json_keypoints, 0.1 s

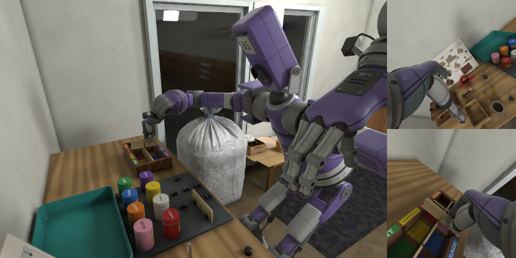R 550 -366 107, 9 -3 -100, 27 -96 6, 1, tips 15 37 124, 22 53 126, 4 52 124, -13 49 122. L 436 442 359, 0 0 -100, -100 0 0, 96, tips 15 12 123, 21 -106 124, 4 -106 125, -13 -107 122. Base. Camera 700 628 528, -34 -87 -36, -93 37 -3
{"right": {"points": [539.4, -362.0, 226.3, 547.6, -356.1, 106.3, 553.0, -375.8, 107.4], "thumb": [15.4, 36.9, 124.2], "index": [21.5, 52.9, 126.1], "middle": [3.9, 52.0, 123.8], "ring": [-12.6, 48.7, 121.5]}, "left": {"points": [436.0, 441.6, 479.3, 378.0, 441.5, 359.3, 494.0, 441.6, 359.3], "thumb": [15.0, 12.0, 123.1], "index": [21.1, -105.7, 124.2], "middle": [4.0, -106.2, 125.3], "ring": [-12.5, -106.9, 121.5]}, "base": [0.0, 0.0, 0.000]}

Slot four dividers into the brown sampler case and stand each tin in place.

{"right": {"points": [539.0, -361.0, 223.5, 547.6, -355.4, 103.5, 553.0, -374.7, 104.7], "thumb": [16.2, 50.7, 119.1], "index": [20.5, 43.8, 122.4], "middle": [4.0, 51.4, 123.7], "ring": [-11.9, 45.4, 119.9]}, "left": {"points": [436.0, 441.7, 479.3, 378.0, 441.6, 359.3, 494.0, 441.7, 359.3]}, "base": [-0.1, 0.0, 0.000]}
